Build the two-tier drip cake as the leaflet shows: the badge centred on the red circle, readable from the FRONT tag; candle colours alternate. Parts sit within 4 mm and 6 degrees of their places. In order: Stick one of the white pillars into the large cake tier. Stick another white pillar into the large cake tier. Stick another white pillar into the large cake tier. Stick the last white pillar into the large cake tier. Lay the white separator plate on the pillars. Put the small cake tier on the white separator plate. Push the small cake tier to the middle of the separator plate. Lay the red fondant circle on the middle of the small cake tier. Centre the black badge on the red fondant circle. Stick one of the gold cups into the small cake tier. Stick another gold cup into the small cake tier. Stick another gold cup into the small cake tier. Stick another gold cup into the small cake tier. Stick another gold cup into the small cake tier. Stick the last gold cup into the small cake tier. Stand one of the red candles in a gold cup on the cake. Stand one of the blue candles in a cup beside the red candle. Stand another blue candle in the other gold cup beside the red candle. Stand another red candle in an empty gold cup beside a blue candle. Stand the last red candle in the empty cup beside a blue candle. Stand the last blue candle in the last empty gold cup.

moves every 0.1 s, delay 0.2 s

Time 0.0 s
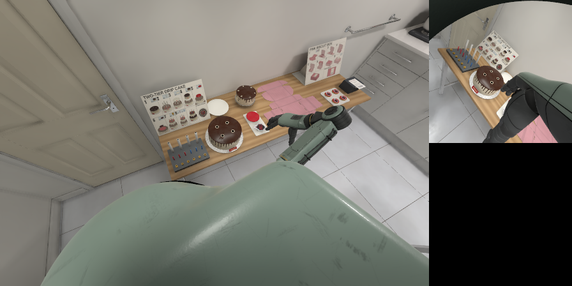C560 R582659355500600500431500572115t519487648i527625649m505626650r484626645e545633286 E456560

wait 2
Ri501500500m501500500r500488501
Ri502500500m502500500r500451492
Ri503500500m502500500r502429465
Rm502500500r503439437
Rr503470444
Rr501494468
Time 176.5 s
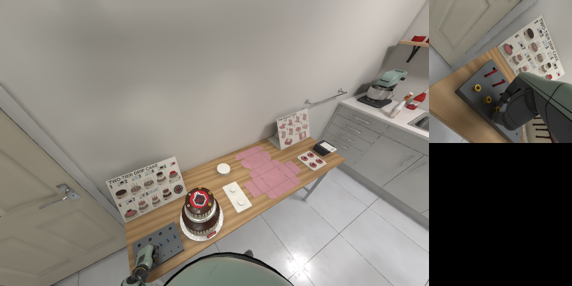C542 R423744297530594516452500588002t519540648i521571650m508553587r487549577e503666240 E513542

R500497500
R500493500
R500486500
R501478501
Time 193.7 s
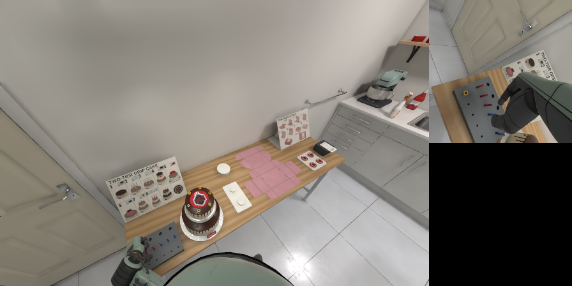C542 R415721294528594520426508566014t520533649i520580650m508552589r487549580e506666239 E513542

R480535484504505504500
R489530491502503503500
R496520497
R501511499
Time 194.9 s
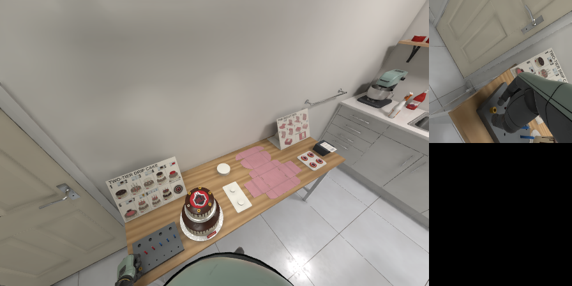C542 R406743287525594524431500572009t520536649i521576650m508552589r487549580e498666241 E513542

Rt500504500i500495500
Rt500501500i500499500
Rt500504499i501496499m500500498r500500498
Rm500500496r500500496
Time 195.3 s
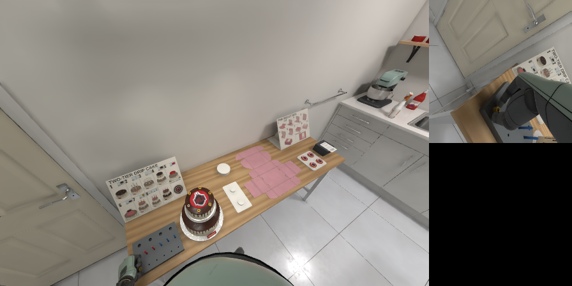C542 R405744287524594524431500572003t520540649i521572651m508552590r487549580e497666241 E513542

Rt500504499i501495499
Rm500500496r500500497
Ri500496499m500500497r500501497
R500497500m500500497
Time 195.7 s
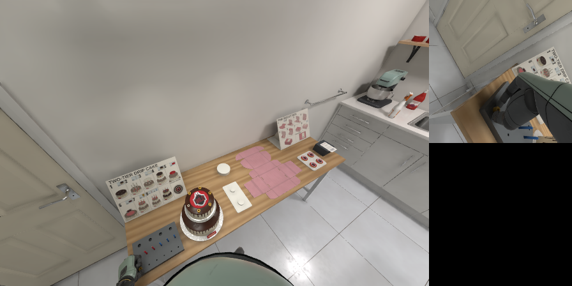C542 R406744287524594524431500572002t520541649i522571650m508552586r487549576e497666241 E513542

R500493500
R500486500
R501478501
R504466505500501500500
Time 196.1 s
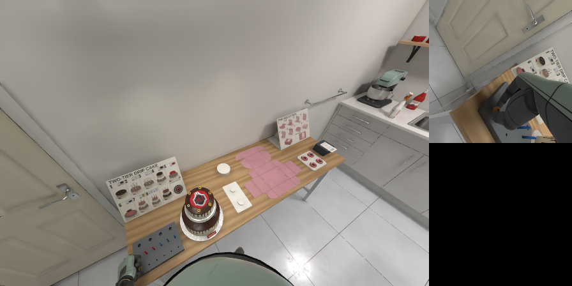C542 R406741287524594524431500572002t520541649i521571650m508553583r487550573e498666240 E513542

R510456511499502499500
R518454521499504499500
R525457530499506500500
R530463535499507500500
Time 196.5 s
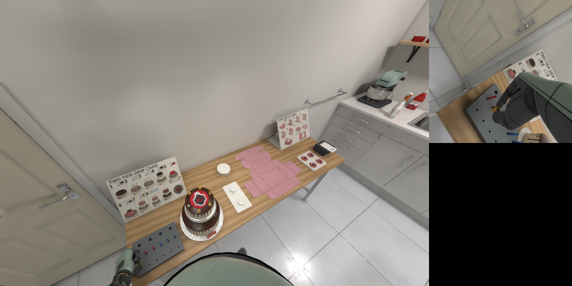C542 R410723292525594522433500575002t520541649i521571650m508553583r487550573e503666240 E513542

R533468538499507499500
R535471539500507499500
R536473540500507499500
R536474541500508500500
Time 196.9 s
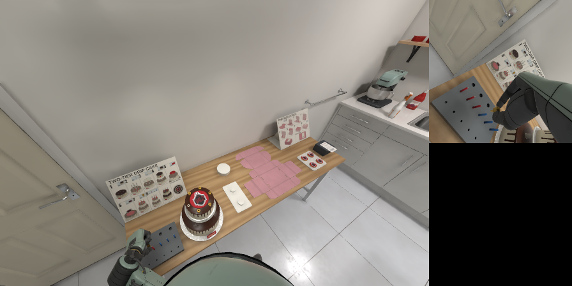C542 R424708307527595517441502581002t520541649i521571650m508553583r487550573e506666238 E513542

R536475542500508500500
R537476542501507499500
R538477541501507499500
R538478540502507499500
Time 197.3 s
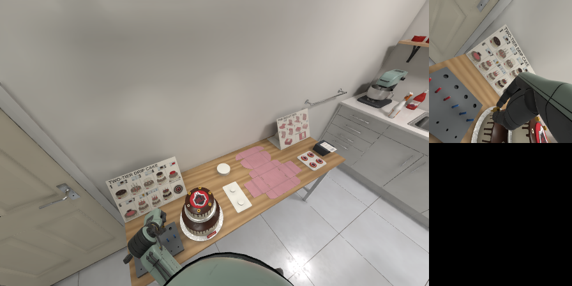C542 R440697325528595513450502587002t520541649i521571650m508553583r487550573e504666238 E513542

R538479539502507499500
R535483535502506498500
R529486529502505498500
R520490520502503498500
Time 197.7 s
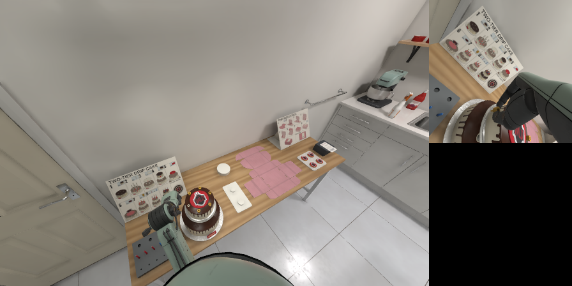C542 R456688342529595512459501591002t520541649i521571650m508553583r487550573e500666243 E513542

R512494512
R505498505501501499500
hold
R500500500
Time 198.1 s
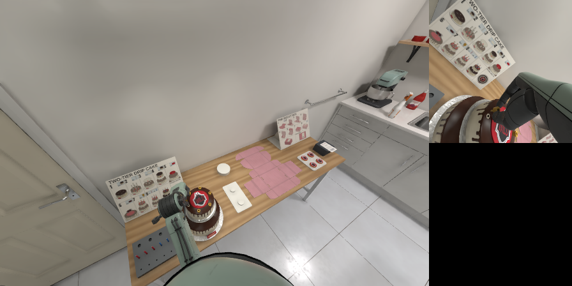C542 R463685348531594513462500592002t520541649i521571650m508553583r487550573e499666246 E513542

hold
hold
R502501499
R504503497
R505503495
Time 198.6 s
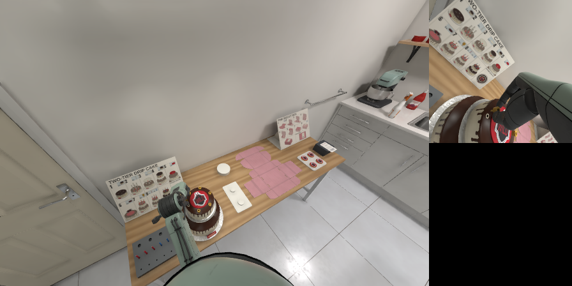C542 R463686347532594513462500592002t520541649i521571650m508553583r487550573e499666246 E513542

R505503495
R503505497
R501507500
R500507500
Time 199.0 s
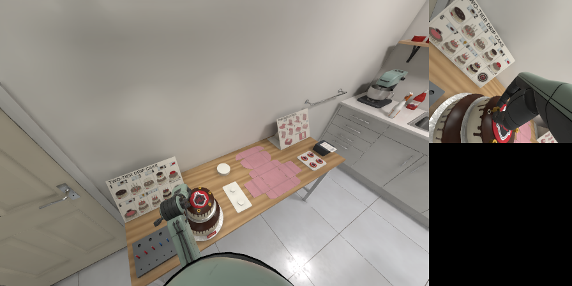C542 R465687346531594513462500592002t520541649i521571650m508553583r487550573e501666243 E513542

R500507500
R500507500
R501506500
R500504500
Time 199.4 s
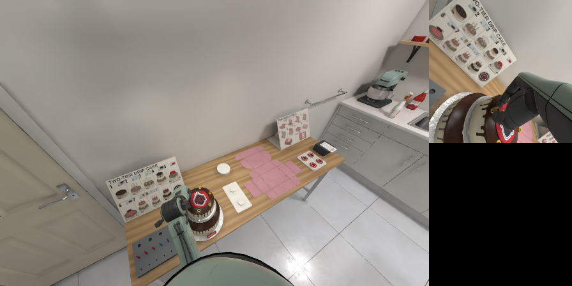C542 R465690346532594513462500593002t520541649i521571650m508553583r487550573e502666242 E513542

hold
R500500500
hold
Rt501503499i501498499
Rt500501500i500499500
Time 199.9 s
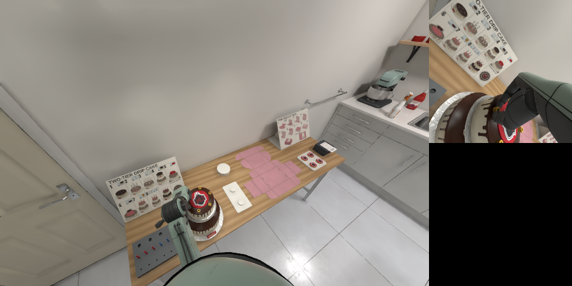C542 R465691346532594513462500593002t520541649i521571650m508553583r487550573e502666242 E513542

Rt500499500i500501500
hold
Rt500499500i500501500
Rt500499500i500501500
Rt500497500i499503500
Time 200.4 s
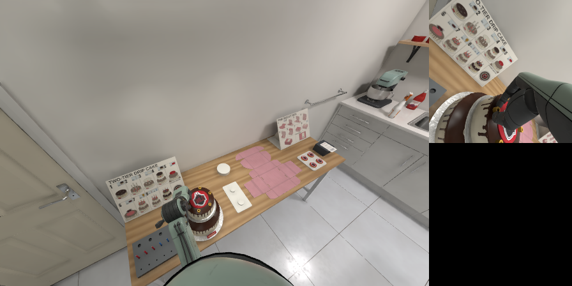C542 R465691346532594513462500593004t520539649i521572650m508552583r487550573e502666242 E513542

Rt500493500i499507500m500500502r500499502
Rt500494500i499507500m500500503r500499504
Rr500499505
Rm500500503
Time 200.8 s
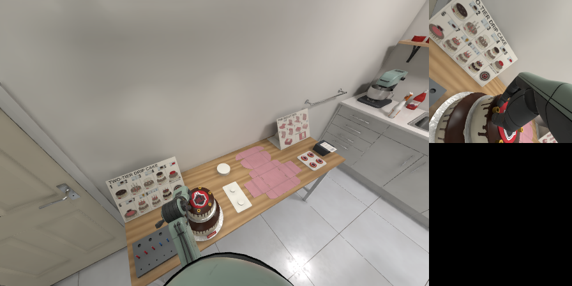C542 R465691346532594513462500592012t520534649i521577650m508552584r487549575e502666242 E513542

Rm500500503r500500502
Rr500500501
R500498500m500500502r500500501
R500494500m500500502
R500489500
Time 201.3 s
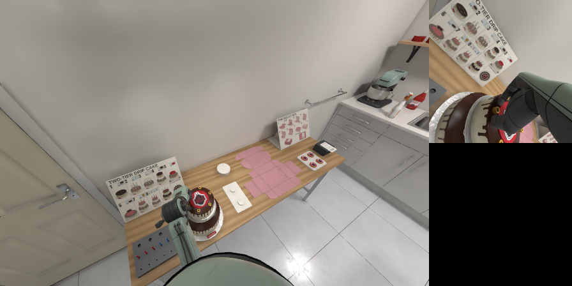C542 R465691346532594513462500593014t519533649i520580650m508552588r487548579e502666242 E513542

R498486498
R488485491
R477488483499499501500
R467502476499498501500
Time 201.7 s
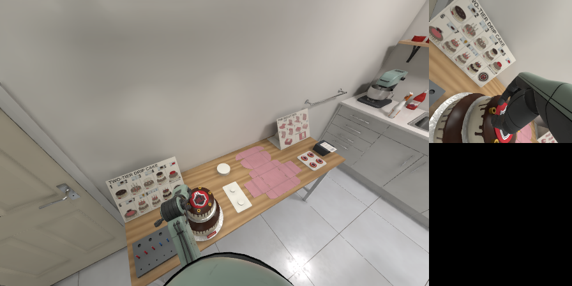C542 R464686345531594513462500593014t519533649i520580650m508552590r487548579e501666243 E513542

R461518471498497501500
R461528470498497502500
R462530471499498502500
R463532471499498502500
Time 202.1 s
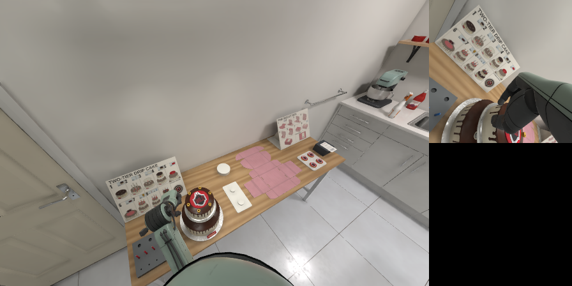C542 R449689334530595512459501591014t519533649i520580650m508552590r487548579e502666241 E513542

R463533472499497503500
R464534472499497503500
R465535473499498503500
R467537475499498503500
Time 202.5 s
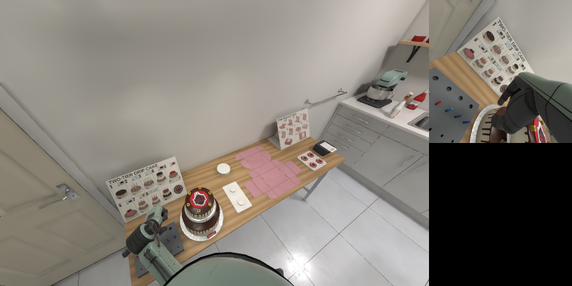C542 R432704321527595513456501590014t519533649i520580650m508552590r487548579e502666240 E513542

R471539477499498503500
R479538484499498502500
R488535491
R495526496
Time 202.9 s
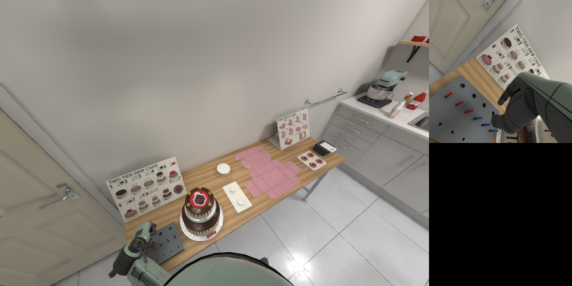C542 R418720311524596513453500588014t520532649i520580650m508552590r487548579e500666241 E513542

R499515499
R500506500
hold
hold
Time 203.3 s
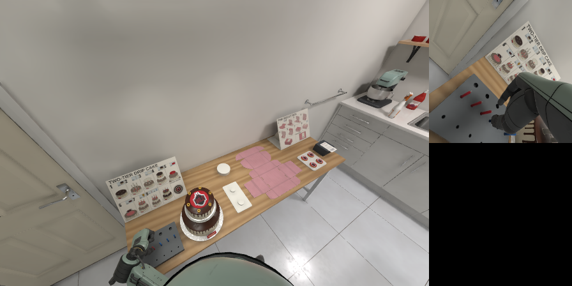C542 R416730309524596512453500588014t520532649i520580650m508552590r487548579e499666241 E513542

R500500500
R500501500t500502500i500497500
R500505500t500505500i501494500
R500509500t500505500
R500516500t500505500i501494500
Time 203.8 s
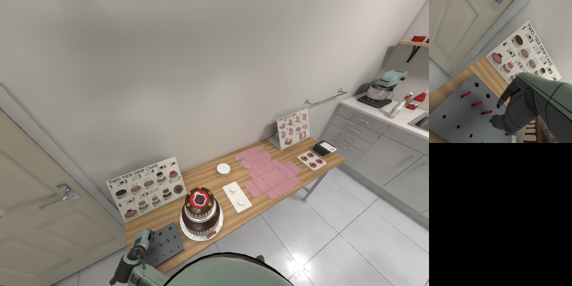C542 R416731309523596512453500588013t520533649i521579650m508552590r487548579e499666242 E513542

R500521500t500504500i500494500
R500518500t500504500i500494500
R500511500500499501500t500504500i501494500
R500505500t500504500i501494500
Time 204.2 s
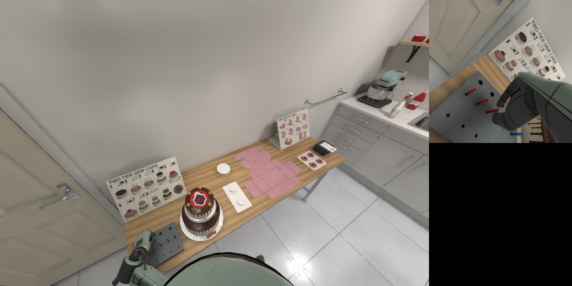C542 R416738309524596512453500588003t520539649i521571651m508552590r487548579e498666242 E513542

Rt500505500i501494500
hold
Rt500503499i500495498m500500499
Rt501504498i501494497m500500496r500500497
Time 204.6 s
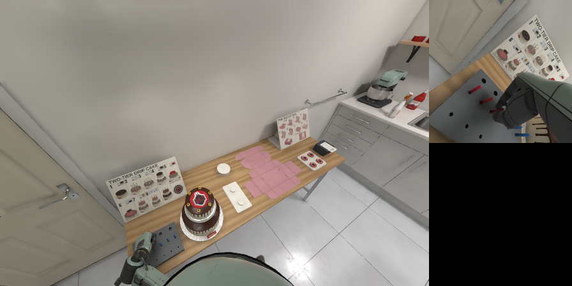C542 R416740309522597512452500588000t520543649i522566651m508552590r487548579e498666242 E513542

Ri501495498r500500496
Rm500500496
Rt500504499m500500496r500500497
R500496500
